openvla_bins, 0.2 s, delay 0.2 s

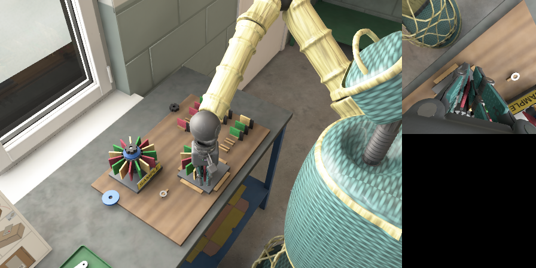R 13 138 1166, 1 70 72, -100 0 0, 11. Camera 1046, 0 -69 -73

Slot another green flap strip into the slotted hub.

129 106 109 128 132 132 25
